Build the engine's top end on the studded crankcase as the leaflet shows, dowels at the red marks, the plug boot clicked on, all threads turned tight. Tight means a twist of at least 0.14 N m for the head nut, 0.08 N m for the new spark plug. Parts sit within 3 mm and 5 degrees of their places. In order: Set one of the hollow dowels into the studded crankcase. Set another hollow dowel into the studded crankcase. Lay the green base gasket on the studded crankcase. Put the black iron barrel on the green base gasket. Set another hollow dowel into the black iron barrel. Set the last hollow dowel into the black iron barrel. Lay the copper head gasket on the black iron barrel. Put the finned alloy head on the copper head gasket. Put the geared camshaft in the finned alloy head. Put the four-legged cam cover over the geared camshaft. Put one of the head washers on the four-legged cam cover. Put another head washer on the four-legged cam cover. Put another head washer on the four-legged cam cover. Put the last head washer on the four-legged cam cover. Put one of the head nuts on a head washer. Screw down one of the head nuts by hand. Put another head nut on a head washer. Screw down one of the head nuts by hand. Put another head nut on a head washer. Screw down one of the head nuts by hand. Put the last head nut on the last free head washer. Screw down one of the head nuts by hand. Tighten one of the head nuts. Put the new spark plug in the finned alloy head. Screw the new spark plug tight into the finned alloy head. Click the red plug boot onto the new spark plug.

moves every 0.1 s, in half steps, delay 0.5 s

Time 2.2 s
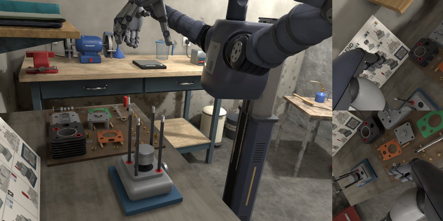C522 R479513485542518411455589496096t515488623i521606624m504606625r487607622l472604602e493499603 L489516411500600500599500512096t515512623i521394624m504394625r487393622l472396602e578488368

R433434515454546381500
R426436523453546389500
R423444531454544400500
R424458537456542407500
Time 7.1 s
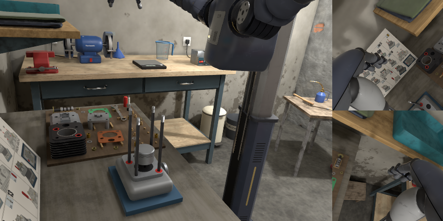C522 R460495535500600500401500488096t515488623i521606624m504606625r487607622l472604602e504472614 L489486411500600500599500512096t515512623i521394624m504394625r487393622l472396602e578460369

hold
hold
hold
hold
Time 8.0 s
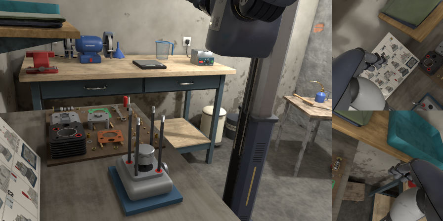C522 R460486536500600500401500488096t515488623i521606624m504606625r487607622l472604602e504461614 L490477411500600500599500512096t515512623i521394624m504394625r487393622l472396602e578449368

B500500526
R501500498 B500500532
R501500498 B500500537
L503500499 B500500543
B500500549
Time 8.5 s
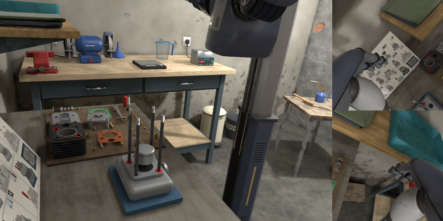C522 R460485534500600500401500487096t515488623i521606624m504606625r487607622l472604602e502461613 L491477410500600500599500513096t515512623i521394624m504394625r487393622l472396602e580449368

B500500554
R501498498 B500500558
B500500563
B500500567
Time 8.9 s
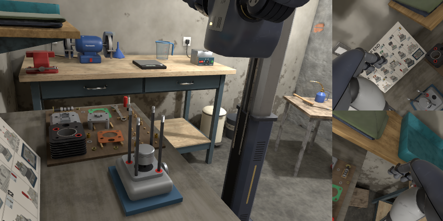C522 R457486522500600500403500477096t515488623i521606624m504606625r487607622l472604602e491461605 L500477402500600500597500523096t515512623i521394624m504394625r487393622l472396602e592449369

B500500571
B500500574
R503500499 L503500499 B500500577
B500500579
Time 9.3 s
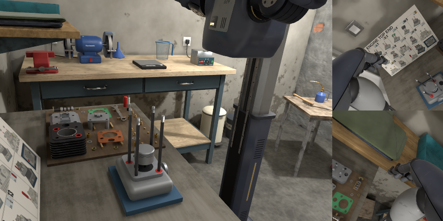C522 R455486502500600500408500462096t515488623i521606624m504606625r487607622l472604602e476460590 L517477391500600500592500538096t515512623i521394624m504394625r487393622l472396602e613450373

B500500582
B500500583
B500500584
B500500585
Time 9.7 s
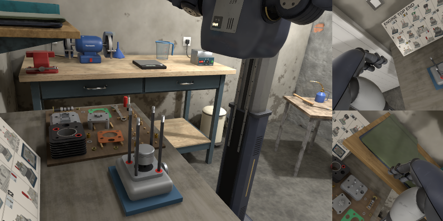C522 R456485479500600500416500445096t515488623i521606624m504606625r487607622l472604602e459460566 L538477381500600500584500555096t515512623i521394624m504394625r487393622l472396602e639450383

B500500586
B500500585
B500500584
B500500582
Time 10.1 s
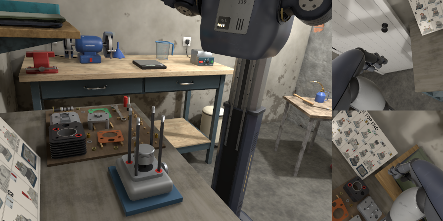C522 R466486447500600500434500424096t515488623i521606624m504606625r487607622l472604602e446460534 L572477375500600500566500576096t515512623i521394624m504394625r487393622l472396602e666450402

B500500580
B500500578
B500500576
B500500573
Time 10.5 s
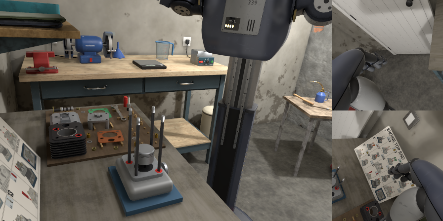C522 R484486420500600500456500410096t515488623i521606624m504606625r487607622l472604602e442460500 L604477377500600500544500590096t515512623i521394624m504394625r487393622l472396602e688450428

B500500569
B500500564
B500500560
B500500555
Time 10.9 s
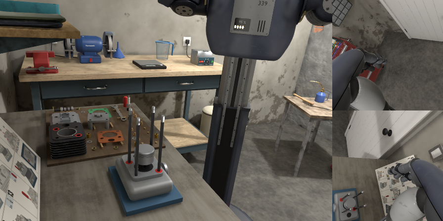C522 R506486400500600500479500402096t515488623i521606624m504606625r487607622l472604602e446460466 L633477387500600500521500598096t515512623i521394624m504394625r487393622l472396602e702450457

B500500550
R498500499 L498498499 B500500545
B500500540
L498500499 B500500534
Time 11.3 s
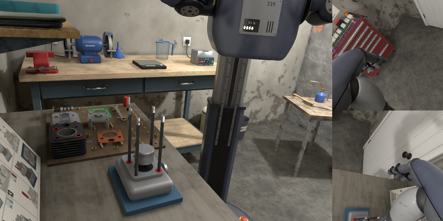C522 R526486388500600500498500400096t515488623i521606624m504606625r487607622l472604602e456460439 L653477400500600500502500600096t515512623i521394624m504394625r487393622l472396602e708450484

R497500501 B500500528
L498500499 B500500521
B500500515
R496500499 L496500499 B500500509
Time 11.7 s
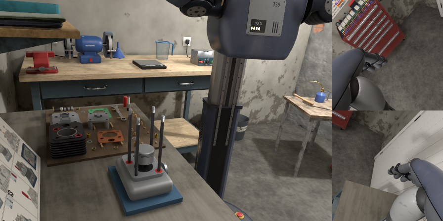C522 R547485380499600500516500401096t515488623i521606624m504606625r487607622l472604602e466460421 L670477415500600500484500599096t515512623i521394624m504394625r487393622l472396602e709450504

B502500504
B512500500
B528500499
L504502489 B541500499
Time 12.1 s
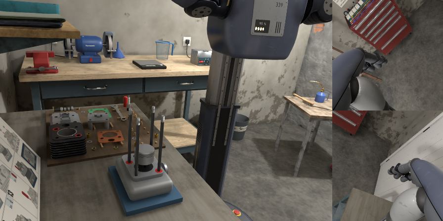C522 R557486378500600500525500403096t515488623i521606624m504606625r487607622l472604602e474460412 L677477423500600500476500597096t515512623i521394624m504394625r487393622l472396602e708450516

R506506481 B545500499
B540500499
B527500499
B511500499
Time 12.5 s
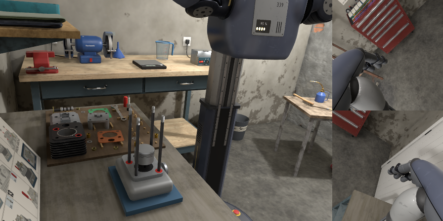C522 R559485377500600500526500403096t515488623i521606624m504606625r487607622l472604602e475461408 L678477424500600500474500597096t515512623i521394624m504394625r487393622l472396602e708449516

B501500494
B498500484
B499500473
B500500464
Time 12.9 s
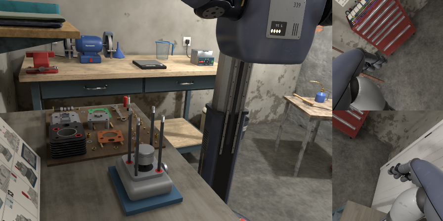C522 R564486357499600501526501403096t515488623i521606624m504606625r487607622l472604602e480461391 L683478403500600501474499597096t515512623i521394624m504394625r487393622l472396602e713449499

R501510477 L501508475 B500500456
B500500447
B501500440
B500500434
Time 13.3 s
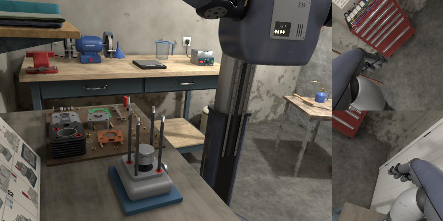C522 R562485358500600500524500403096t515488623i521606624m504606625r487607622l472604602e478461391 L682477402500600500476500597096t515512623i521394624m504394625r487393622l472396602e714449494

B499500429
L498500499 B500500424
L500502492 B500500421
R500502494 B500500420
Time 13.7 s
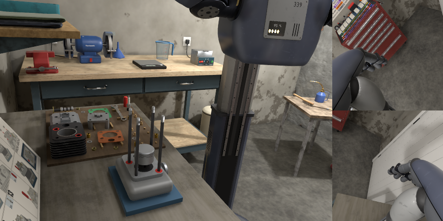C522 R546486359499600501511501401096t515488623i521606624m504606625r487607622l472604602e468461405 L671478387500600501489499599096t515512623i521394624m504394625r487393622l472396602e715449476

B500500420
B500500420
B500500422
B500500426
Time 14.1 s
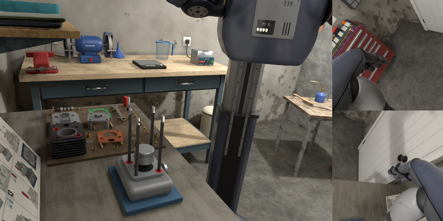C522 R522485372500600500490500401096t515488623i521606624m504606625r487607622l472604602e455461432 L649477373500600500510500599096t515512623i521394624m504394625r487393622l472396602e711449448

B500500431
B500500437
B500500443
B500500451
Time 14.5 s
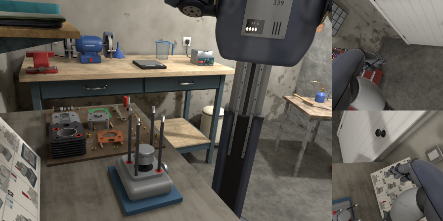C522 R498486389500600500466500406096t515488623i521606624m504606625r487607622l472604602e448461464 L622477359500600500534500594096t515512623i521394624m504394625r487393622l472396602e700449418

B500500459
R503500499 L504500501 B500500468
B500500478
B500500488
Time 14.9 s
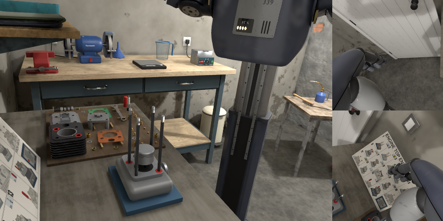C522 R481485409500600500447500415096t515488623i521606624m504606625r487607622l472604602e448461493 L596477353500600500553500585096t515512623i521394624m504394625r487393622l472396602e685448395

hold
hold
R500500500 L502500501
hold
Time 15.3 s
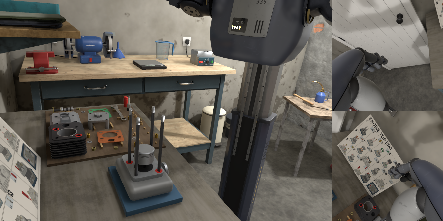C522 R473485424500600500436500423096t515488623i521606624m504606625r487607622l472604602e451461511 L580477353500600500564500577096t515512623i521394624m504394625r487393622l472396602e673449383

hold
hold
R492504512501504498500 L499508497497508503500
R480512529499508496500 L497518495494518506500
